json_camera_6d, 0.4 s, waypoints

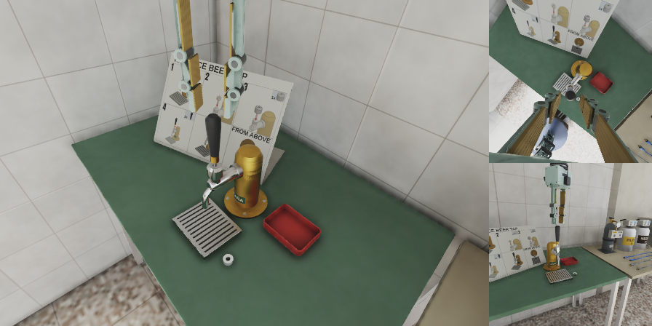R -56 -112 454, -4 76 65, 96 22 -19, 50. Camera 558, 4 -76 -65
{"arm": {"position": [-0.056, -0.112, 0.454], "rotation": [0.284, -0.616, 0.735, 0.958, 0.216, -0.189], "gripper": 0.050}}

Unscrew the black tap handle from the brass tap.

{"arm": {"position": [-0.058, -0.072, 0.490], "rotation": [0.284, -0.617, 0.734, 0.958, 0.221, -0.184], "gripper": 0.050}}
